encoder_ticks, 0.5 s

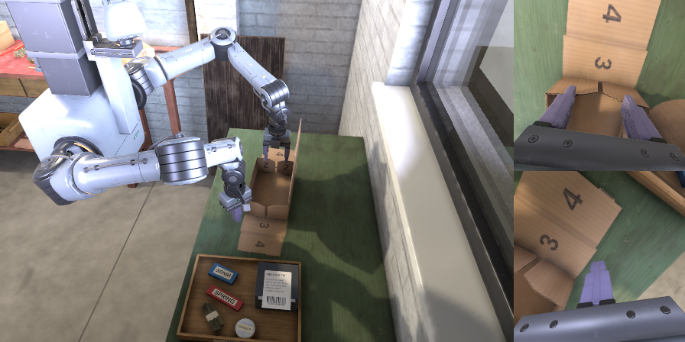R joints 112 9 -125 107 -54 12 54, 422 -39 60, 0 0 -100, -75 -66 0, 0. L joints 106 38 -119 92 -70 12 49, 532 261 84, 0 -1 -100, 100 -8 1, 70. Torso joints 558. Base. Camera 586 -842 1000, -9 74 -67, 99 11 0
3322,2151,625,3269,1429,2185,2658,0,3257,2484,690,3100,1252,2184,2600,70,558,0,0,2048

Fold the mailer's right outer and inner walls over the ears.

3270,2277,601,3180,1399,2178,2065,0,3246,2483,686,3102,1258,2179,2603,71,557,0,0,2048
